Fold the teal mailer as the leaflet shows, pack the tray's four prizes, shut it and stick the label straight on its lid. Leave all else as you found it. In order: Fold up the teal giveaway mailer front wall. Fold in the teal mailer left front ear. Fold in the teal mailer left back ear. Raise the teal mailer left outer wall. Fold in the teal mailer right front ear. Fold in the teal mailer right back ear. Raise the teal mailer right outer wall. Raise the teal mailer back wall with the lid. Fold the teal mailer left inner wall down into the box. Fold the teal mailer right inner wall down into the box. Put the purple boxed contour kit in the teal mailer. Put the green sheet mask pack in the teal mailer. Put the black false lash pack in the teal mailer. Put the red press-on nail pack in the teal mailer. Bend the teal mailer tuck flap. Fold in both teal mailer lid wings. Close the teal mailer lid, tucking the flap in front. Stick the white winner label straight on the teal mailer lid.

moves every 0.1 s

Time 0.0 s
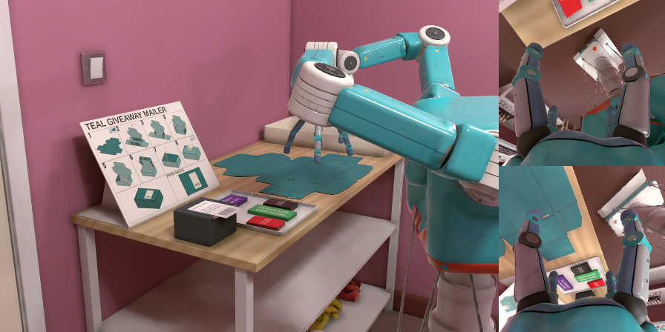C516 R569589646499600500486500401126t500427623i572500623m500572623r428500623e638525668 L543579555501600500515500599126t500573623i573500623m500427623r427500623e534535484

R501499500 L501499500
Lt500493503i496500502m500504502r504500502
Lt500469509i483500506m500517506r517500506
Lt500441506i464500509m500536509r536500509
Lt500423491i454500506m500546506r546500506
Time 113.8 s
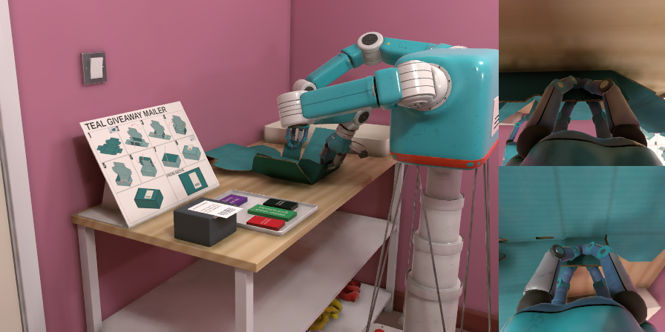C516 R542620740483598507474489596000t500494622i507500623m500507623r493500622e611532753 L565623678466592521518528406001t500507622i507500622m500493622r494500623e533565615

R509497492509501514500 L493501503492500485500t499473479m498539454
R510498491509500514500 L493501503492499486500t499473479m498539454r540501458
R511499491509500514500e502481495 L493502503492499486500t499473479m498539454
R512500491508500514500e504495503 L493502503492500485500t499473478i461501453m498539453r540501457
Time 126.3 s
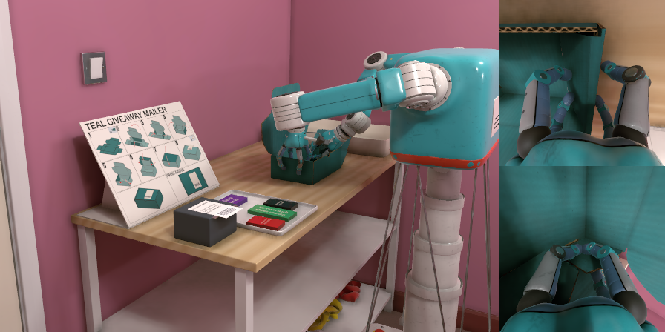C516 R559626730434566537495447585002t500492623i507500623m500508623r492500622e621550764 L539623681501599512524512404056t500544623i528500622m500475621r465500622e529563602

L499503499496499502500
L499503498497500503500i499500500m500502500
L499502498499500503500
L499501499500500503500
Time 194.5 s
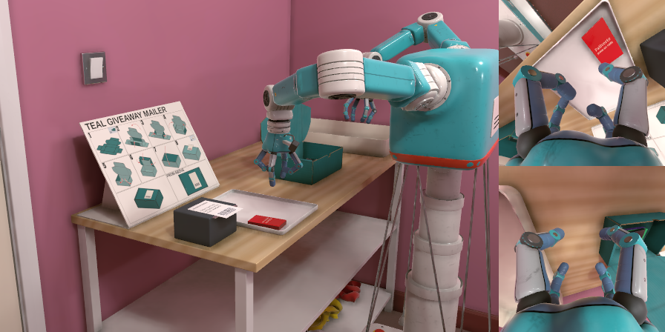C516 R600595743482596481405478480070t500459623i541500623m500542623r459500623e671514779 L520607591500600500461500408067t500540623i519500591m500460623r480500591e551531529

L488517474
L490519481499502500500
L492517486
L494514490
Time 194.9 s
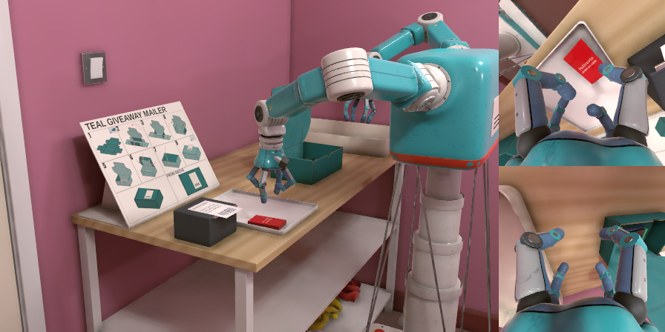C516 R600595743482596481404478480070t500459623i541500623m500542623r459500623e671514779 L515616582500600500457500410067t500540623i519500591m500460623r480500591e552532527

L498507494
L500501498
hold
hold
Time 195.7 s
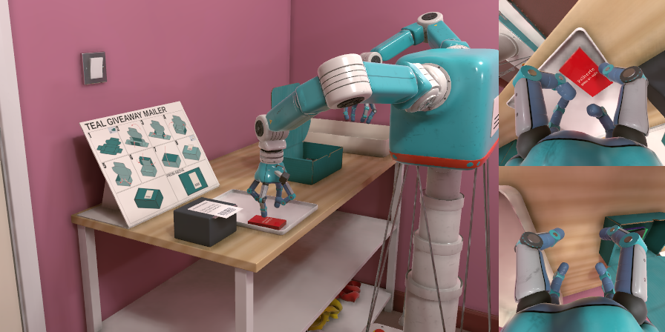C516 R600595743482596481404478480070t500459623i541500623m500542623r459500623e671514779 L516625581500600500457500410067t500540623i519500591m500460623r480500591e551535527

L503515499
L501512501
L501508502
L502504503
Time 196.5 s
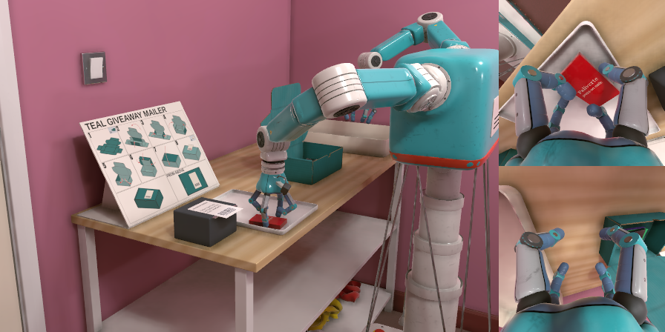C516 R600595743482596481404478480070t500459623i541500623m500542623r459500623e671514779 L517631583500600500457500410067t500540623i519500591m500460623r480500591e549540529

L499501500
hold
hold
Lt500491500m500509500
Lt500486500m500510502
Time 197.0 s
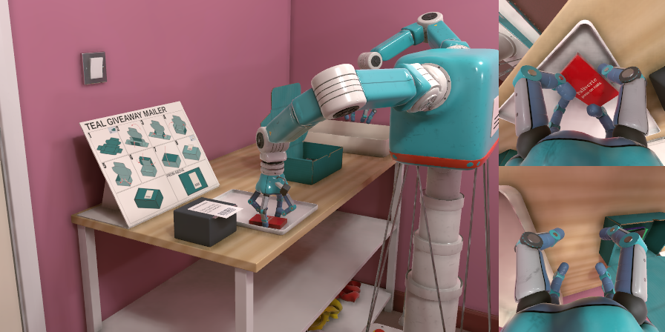C516 R600595743482596481404478480070t500459623i541500623m500542623r459500623e671514779 L517632583500600500457500410064t500539623i519500591m500461623r480500591e549541529

Lt500488500m500508503
Lm500508502
Lt500495500m500509502
Lt500493499m500510501
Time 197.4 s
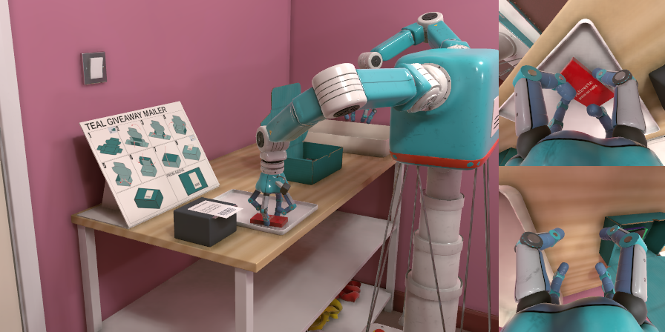C516 R600595743482596481405478480070t500459623i541500623m500542623r459500623e671514779 L517631583500600500457500410048t500529624i519500591m500467627r480500591e549540529

Lt500491498m500510500
Lt500489496
Lt500488495
Lt500487493
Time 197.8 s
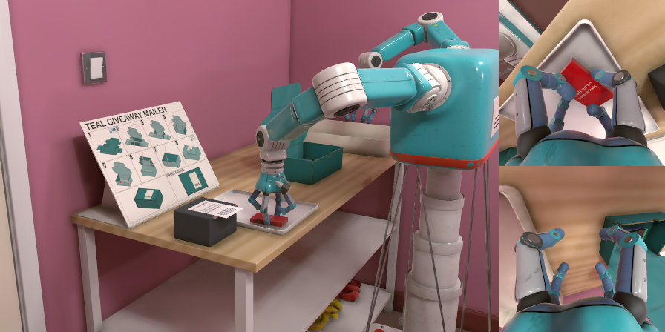C516 R600595743482596481405478480070t500459623i541500623m500542623r459500623e671514779 L517631583500600500457500410047t500527623i519500591m500467628r480500591e549540529

Lt500487493
hold
L501501500
L501493500t500489497
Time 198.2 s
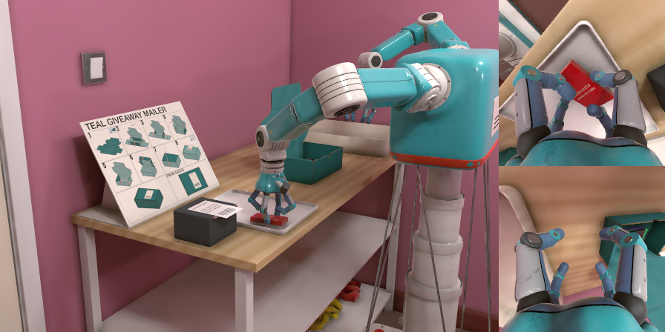C516 R600595743482596481405478480070t500459623i541500623m500542623r459500623e671514779 L517630583500600500457500410047t500524621i519500591m500465628r480500591e549540529

L502484502
L504476510500496500500t500505504
L508474519500491500500t500508504
L512479530500487500500t500509503m500513498
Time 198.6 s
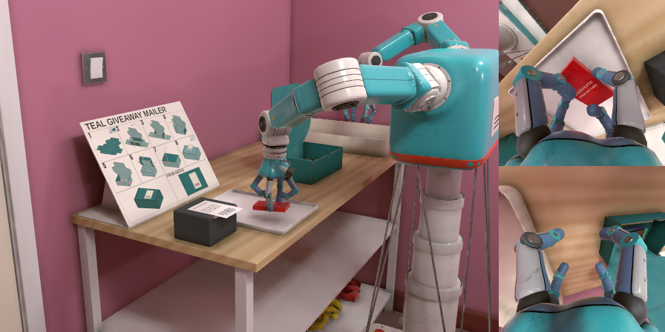C516 R600595743482596481405478480070t500459623i541500623m500542623r459500623e671514779 L519621589500600500466500406049t500532626i519500591m500469628r480500591e549537529

L515485539500484500500t500502500m500509499e484506515
L516489542500483500500t500493496m500507500
L516490541500482501500t500485492m500507500
L516490542500482500500
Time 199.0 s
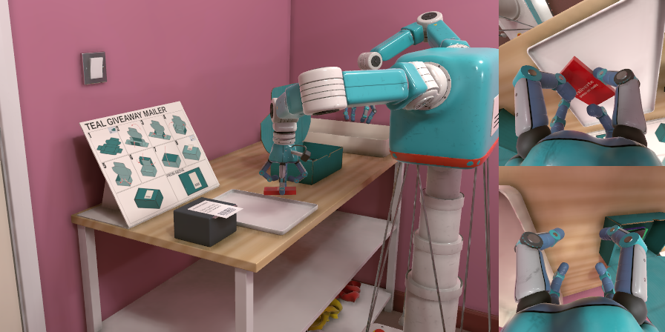C516 R600595743482596481404478480070t500459623i541500623m500542623r459500623e671513779 L525617605500600500488500401048t500531623i519500591m500470629r480500591e542541537

L516490542500482500500t500494499
L516490542501482500500t500495502
L516490542501482500500t500494503m500512499
L516490541500482500500t500491502
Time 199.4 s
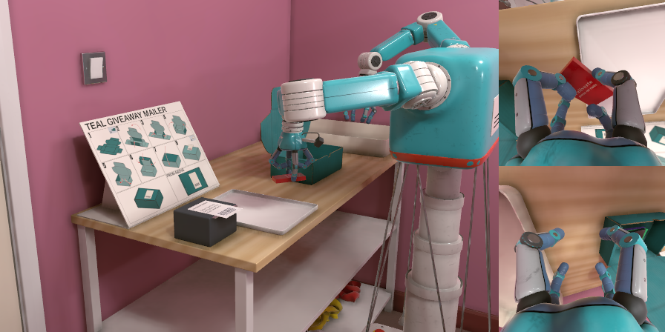C516 R600595743482596481404478480070t500459623i541500623m500542623r459500623e671513779 L533612626500600500518500402048t500529625i519500591m500468630r480500591e533548551

L516490542500482500500t500489499e483507542
L516490543500482500500t500488496m500511499e486507545
L516490542500482501500e489507544
L516491544501483501500
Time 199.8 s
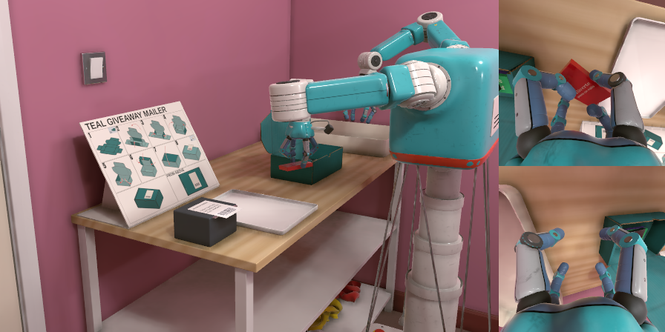C516 R600595743482596481405478480070t500459623i541500623m500542623r459500623e671513779 L540608645500600500544500410047t500524625i519500591m500464631r480500591e526552571

L515494546501484500500
L512495547500486500500
L511497547500488500500
L511498546501488500500
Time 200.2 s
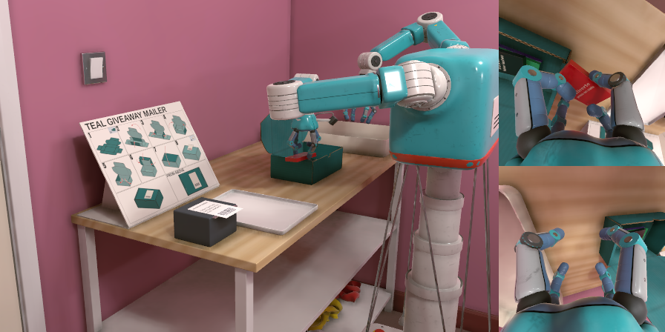C516 R600595743482596481404478480070t500459623i541500623m500542623r459500623e671514779 L545607666500600499562499421047t500524625i519500591m500463631r480500591e526554593

L511498546501488501500
L510498547501489501500
L510498546501489500500
L510498543500489500500
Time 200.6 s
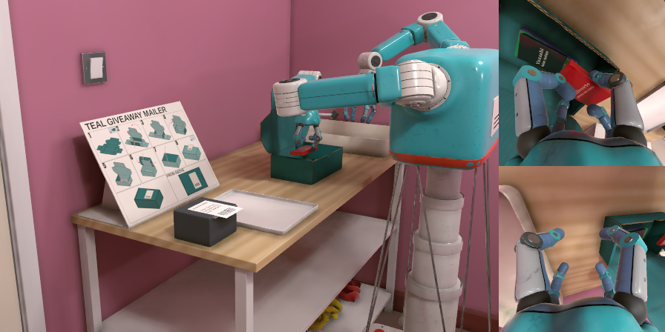C516 R600595743482596481404478480070t500459623i541500623m500542623r459500623e671514779 L550607686500600500575499434047t500524625i519500591m500463631r480500591e530556613

L509498539500490500500
L508498534501492501500
L507498529501493501500
L506498524501494500500
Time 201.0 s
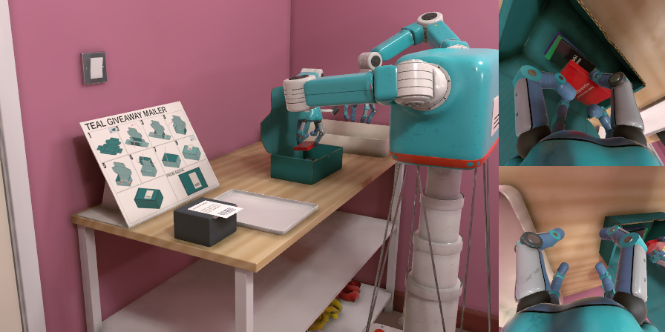C516 R600595743482596481404478480070t500459623i541500623m500542623r459500623e671514779 L553607701500600499583499444047t500524625i519500591m500463631r480500591e538555628

L505498519501496500500
L503498510
hold
hold
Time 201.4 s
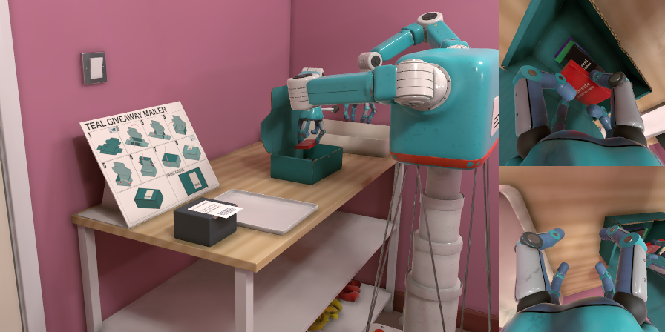C516 R600595743482596481404478480070t500459623i541500623m500542623r459500623e671514779 L554607705500600500584500445047t500524625i519500591m500463631r480500591e541555633

L500499499500499500500
hold
L501502500
L501510500e501502501
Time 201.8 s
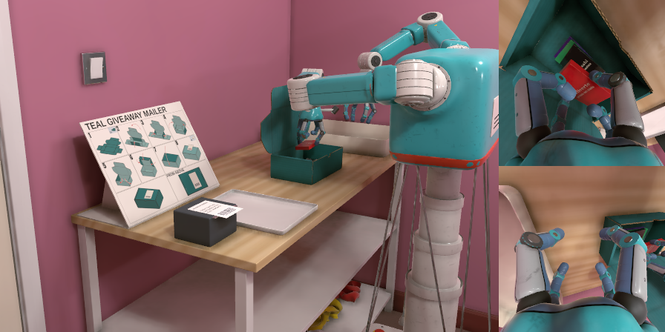C516 R600595743482596481404478480070t500459623i541500623m500542623r459500623e671514779 L554608705500600500584500446047t500524625i519500591m500463631r480500591e541555633

L501517499
L501520499
L500521499
L500518500
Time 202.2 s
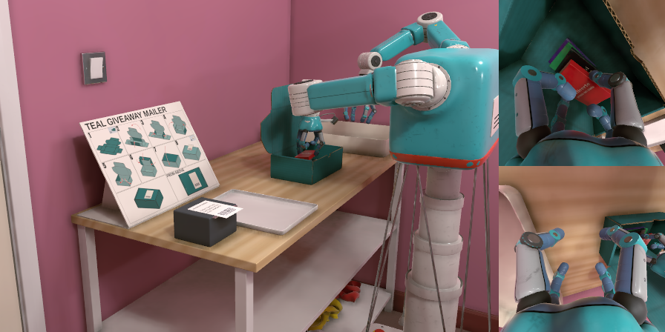C516 R600595743482596481404478480070t500459623i541500623m500542623r459500623e671514779 L554617705500600500584500446047t500524625i519500591m500463631r480500591e542559633

L501514500
L501511500
L500507499
hold
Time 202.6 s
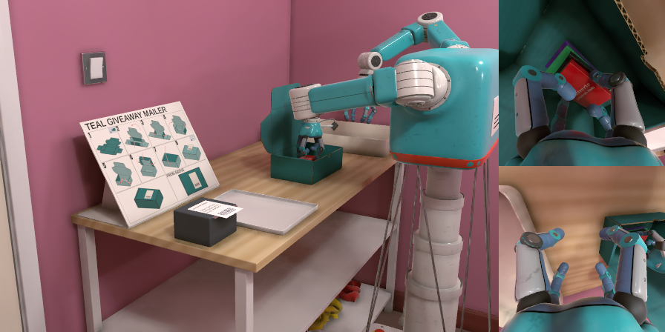C516 R600595743482596481405478480070t500459623i541500623m500542623r459500623e671514779 L554621705500600500584500446047t500524625i519500591m500463631r480500591e543562633

hold
hold
Lt500520499m500491498
Lt500518498
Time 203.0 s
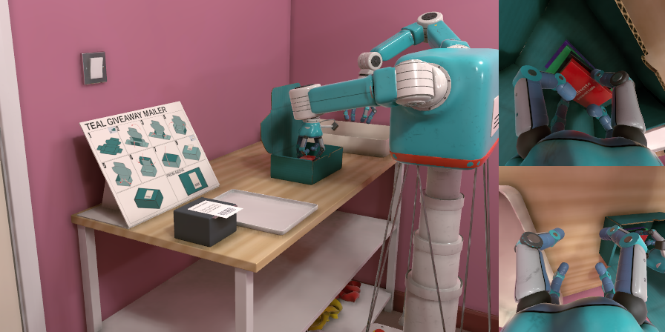C516 R600595743482596481405478480070t500459623i541500623m500542623r459500623e671514779 L554622705500600500584500446055t500531624i519500591m500463631r480500591e543562633

Lt500516497m500491498
Lt500508498m500492497
Lt500499500m500493497
Lt500496501m500497498
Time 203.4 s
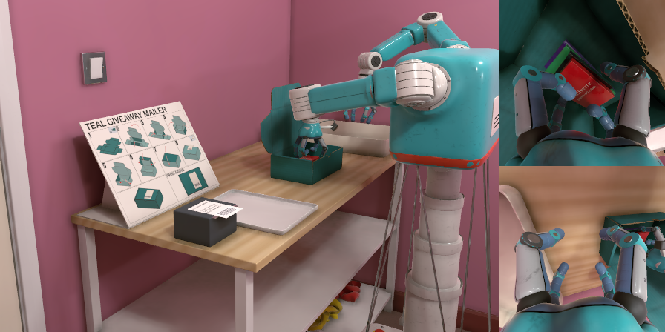C516 R600595743482596481404478480070t500459623i541500623m500542623r459500623e671514779 L554622705500600500584500446075t500542622i519500591m500453627r480500591e543562633

Lt500494501m500503498
Lm500506498
Lm500506498
Lm500506498
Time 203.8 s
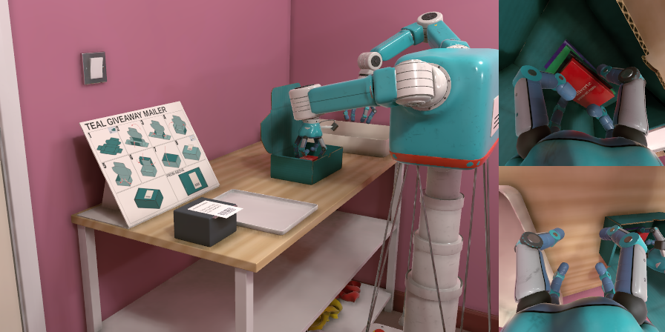C516 R600595743482596481404478480070t500459623i541500623m500542623r459500623e671514779 L554622705500600500584500446065t500537623i519500591m500459625r480500591e543562633

Lm500506498
Lm500504498
L501497500
L501490500
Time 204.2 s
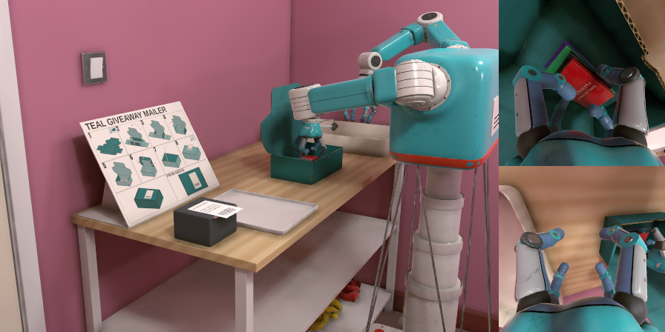C516 R600595743482596481404478480070t500459623i541500623m500542623r459500623e671514779 L554621705500600500584500446060t500537623i519500591m500464623r480500591e543562633

L501481499500501500500
L499473497500503501500
L498469495501505501500
L497473490503510501500
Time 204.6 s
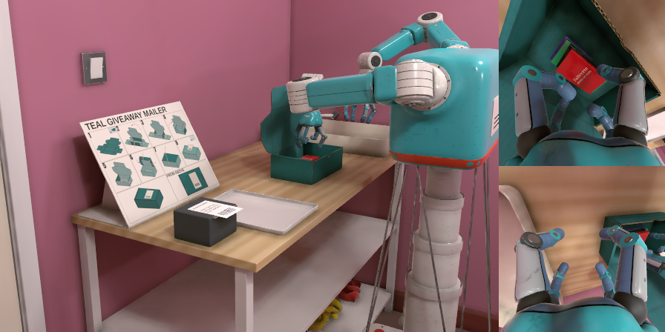C516 R600595743482596481405478480070t500459623i541500623m500542623r459500623e671514779 L553610703499600501581502441060t500537623i519500591m500464623r480500591e541557632

L495482485504514501500
L494489483504516501500
L495492484504516501500
L495494484504516501500
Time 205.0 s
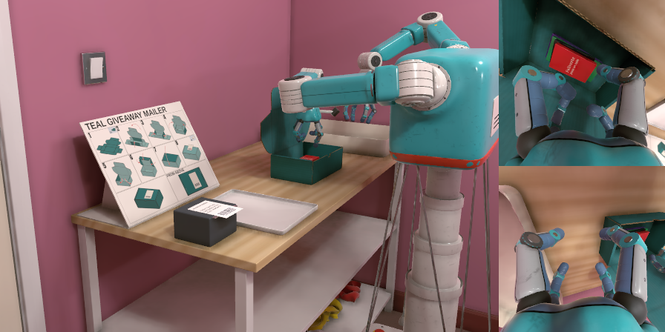C516 R600595743482596481404478480070t500459623i541500623m500542623r459500623e671514779 L551606697498600508567507426060t500537623i519500591m500464623r480500591e534555622

L494494484504517502500e489496479
L494495483504517502500e489495477
L494495483504516501500
L494495484503516501500
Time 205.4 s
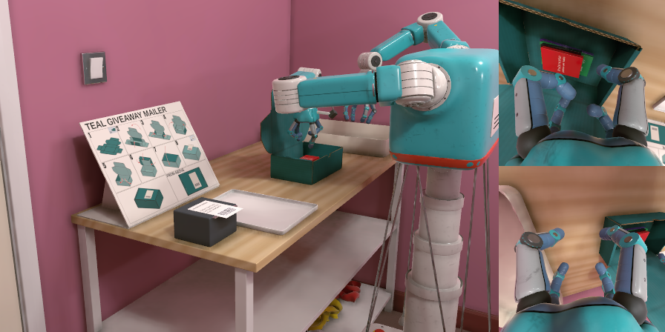C516 R600595743482596481404478480070t500459623i541500623m500542623r459500623e671514779 L548604690499599515546514412060t500537623i519500591m500464623r480500591e530554612

L494494484504516502500
L494494484504516501500
L494495484504516501500
L494495484504516502500
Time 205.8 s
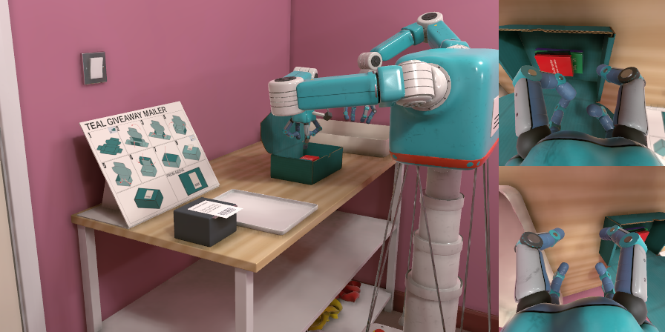C516 R600595743482596481405478480070t500459623i541500623m500542623r459500623e671514779 L545602684501598521522520405060t500537623i519500591m500464623r480500591e527553602

L495494484504517502500
L494494484504517501500
L494495484504516501500
L494495483504516501500
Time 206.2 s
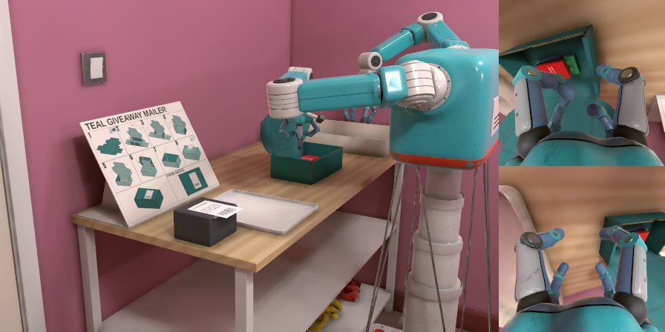C516 R600595743482596481404478480070t500459623i541500623m500542623r459500623e671514779 L542600676505596527494528404060t500537623i519500591m500464623r480500591e525553591

L494494484504516501500
L494495484504516502500
L494495484504517502500
L493494484504516501500
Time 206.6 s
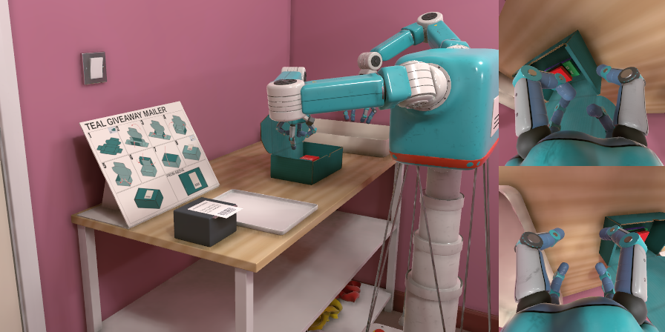C516 R600595743482596481404478480070t500459623i541500623m500542623r459500623e671514779 L539598670509595531472533410060t500537623i519500591m500464623r480500591e525553581

L494495484504516501500
L494495484504516501500
L494495484504516501500
L494494484504517502500
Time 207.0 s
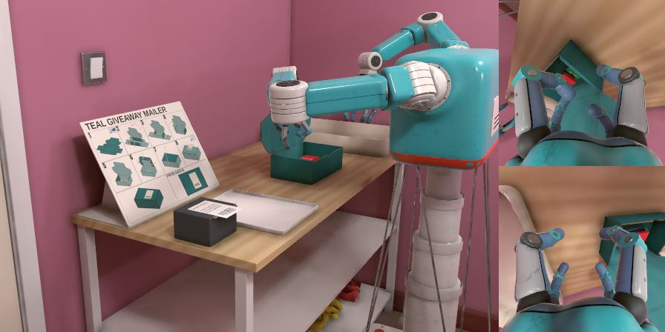C516 R600595743482596481404478480070t500459623i541500623m500542623r459500623e671514779 L536596663516593534451538422060t500537623i519500591m500464623r480500591e526552572

L494494484504517502500
L494494485504516501500
L495495486504514501500
L497497492503509501500
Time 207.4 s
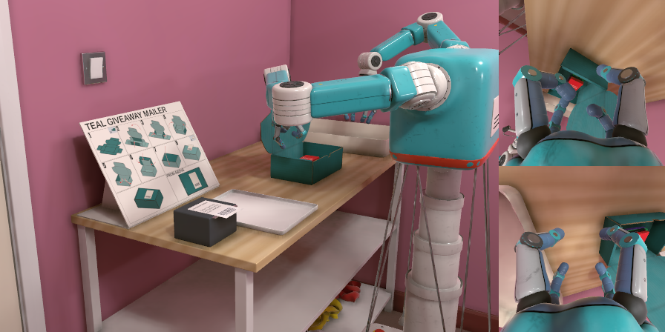C516 R600595743482596481404478480070t500459623i541500623m500542623r459500623e671514779 L533594656522591536432541440060t500537623i519500591m500464623r480500591e528552565

hold
L501499499
hold
hold
Lt500505502i503500510m500495502r497500510
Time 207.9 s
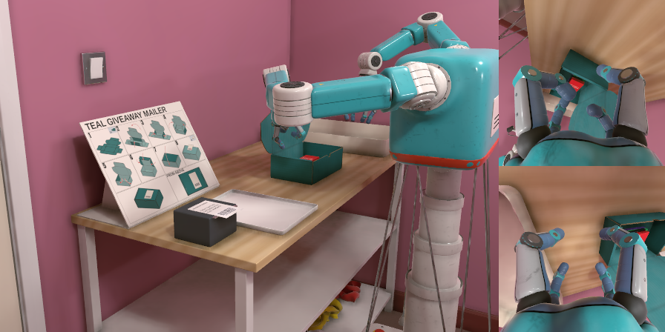C516 R600595743482596481404478480070t500459623i541500623m500542623r459500623e671514779 L533594656523590536431541441060t500537623i519500592m500464623r480500591e528552564

Lt500517503i517500526m500483503r483500526
Lt500525502i539500532m500471502r461500532
Lt500528499i548500522m500469499r452500523
Li535500509m500478497r465500509
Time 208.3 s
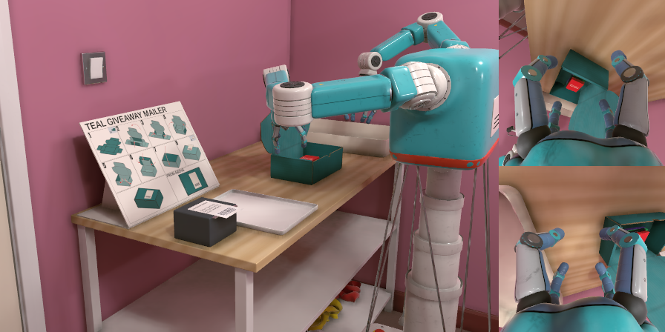C516 R600595743482596481404478480070t500459623i541500623m500542623r459500623e671514779 L533594656523590536431541441117t500565625i560500625m500434626r440500625e528552564

Lt500512497i520500499r479500499
hold
Lr496500499
Li502500499
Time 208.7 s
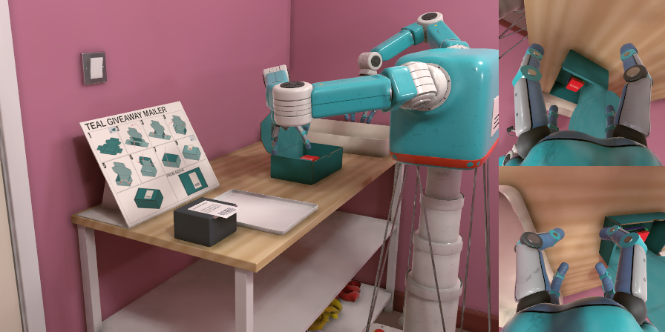C516 R600595743482596481404478480070t500459623i541500623m500542623r459500623e671514779 L533594656523590536431541441126t500572623i572500623m500428624r428500623e528552564

R500498499t500504500i496500500m500496500r504500500 L499498500t500496501i497500500m500504500r504500500
R494494496501500500500t500512500i488500500m500488500r512500500 L493495503505503500500t500487500i489500500m500512500r512500500
R487488492502500500500t500512500m500488500 L487491506510507500500i488500500
R480482488504500501500t500512500i488500500m500488500r512500500 L482489507513509501500t500491499i490500499m500510499r510500499
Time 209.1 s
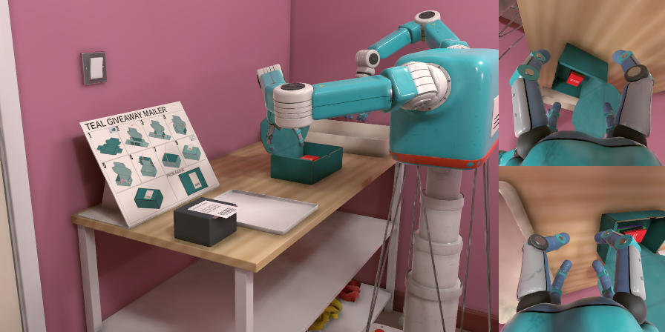C516 R596592741482597483405478480049t500469623i532500623m500532623r469500623e668513778 L529592658525587543427546450108t500560623i561500624m500439624r439500624e528553564

R475478486505500501500t500503499i496500499m500495499r504500499 L481488508514509501500t500494499i490500499m500509499r510500499
R471475484505501501500t500514495i480500493m500479492r520500493 L481487508514509500500t500495500i489500500m500510500r511500500
R467472481506501501500t500504500i496500500m500495500r504500500 L480487509515510500500t500495500i488500500m500511500r512500500
R466471480506501501500 L480488508515510500500t500494500i488500500m500512500r512500500e500508505
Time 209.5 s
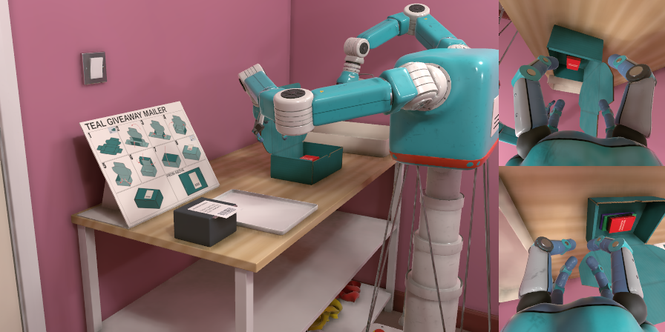C516 R582581734480598492405479479027t500479621i520500621m500520621r480500621e655506773 L520586662533575557421555473091t500554623i549500623m500450624r451500623e529557564

R466471481506501501500t500505499i493500498m500493498r507500498 L481488508514510500500t500493500i488500500m500511500r512500500
R467471481506501501500t500518491i475500487m500475486r525500487 L481487509514509501500t500492500i488500500m500511500r512500500
R467471481506501501500t500498501i502500501m500503501r498500501 L481489511514509501500t500492500i488500500m500512500r512500500
R466471481507501501500e470484472 L482493514513508500500t500492500i488500500m500512500r512500500
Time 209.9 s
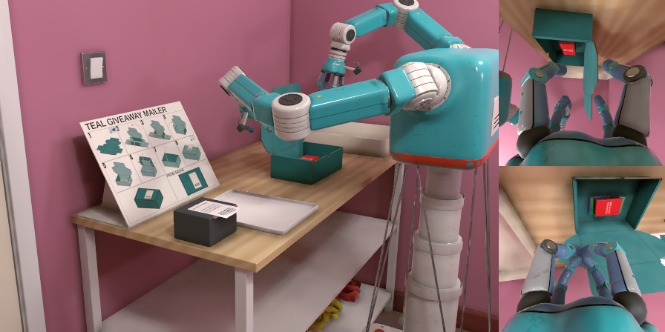C516 R567569726479598502404480478013t500485620i512500618m500511618r489500618e640500764 L511582667541562567419558496069t500545623i535500623m500463624r464500623e528561570

R466471481507501501500r484500507e471485469 L484496518510507500500t500490500i488500500m500513500r512500500
R466471481506501501500i508500503e472489469 L490501518506504501500t500488500i489500500m500513500r511500500
R467472482506501501500e473492469 L496504516t500488500i495500500m500506500r505500500
R468475486506500501500e475495470 L499503509t500488500i495500500m500505500r505500500
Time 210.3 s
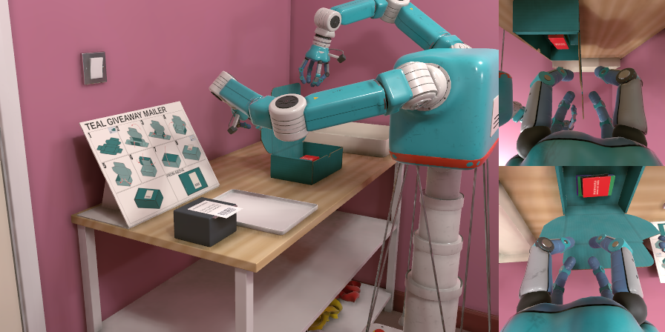C516 R552557718478597511404481478034t500476623i523500623m500523623r477500623e627495750 L507583674545557569419558505043t500532623i525500623m500475624r475500623e527563580

R468479491505500502500 Lt500495500i497500499m500503499r502500499
R471489501 Lt500492497i484500494m500516494r516500494
R474497509 Lt500497500i499500500m500501500r501500500
R480501512 Lt500493498i491500497m500509497r509500497
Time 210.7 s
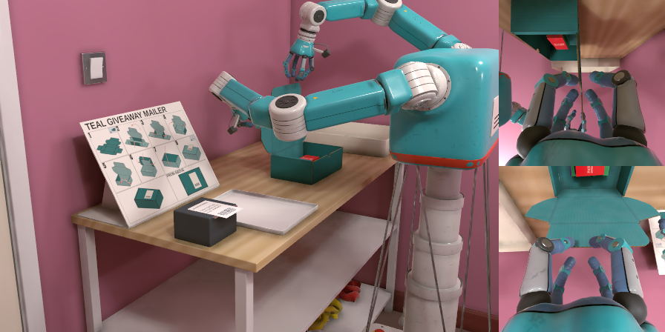C516 R539553719477596514405481477034t500476623i523500623m500524623r476500623e618497741 L507583675544557569418558504028t500524622i517500621m500482621r482500621e527563580

R485501510501500500500 Lt500485494i483500491m500518490r517500491
R492500506 Lt500499500i501500500m500499500r499500500
Lt500504503i510500504m500490504r490500504
Lt500508504
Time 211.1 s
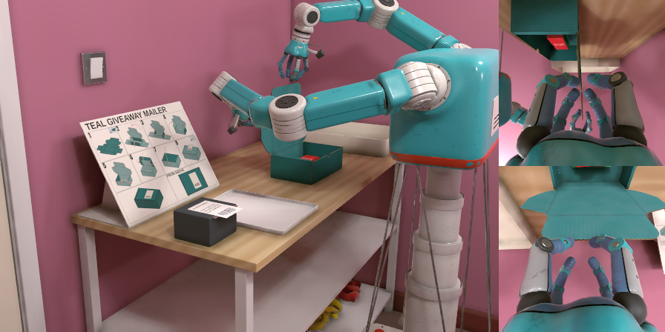C516 R536554722477596515404481477034t500476623i523500623m500524623r476500623e616500740 L507583675544557569418558504020t500519621i514500620m500486620r486500620e527563580

Lm500491503
hold
Lr499500500
R501498499
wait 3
